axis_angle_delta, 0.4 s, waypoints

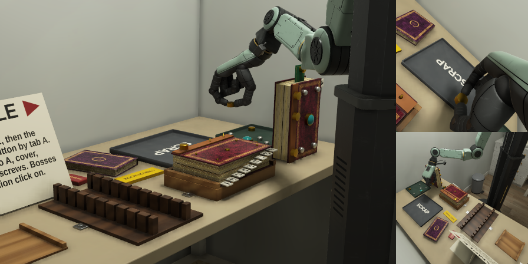R 622 132 146, 1 0 -100, 64 76 0, 7, tips 22 38 128, 24 73 130, 8 54 76, -14 52 68. Base. Camera -1068 545 535, 95 -18 -26, -18 -98 1

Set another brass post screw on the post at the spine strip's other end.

position: -5.1 2.8 -1.7; rotation: 0.00 0.03 1.00 28.0; gripper: 0.0; thumb: 0.1 0.7 -0.3; index: 0.1 -0.6 -0.3; middle: 0.0 0.0 0.0; ring: 0.0 0.0 0.0
base: 0.0 0.0 0.0
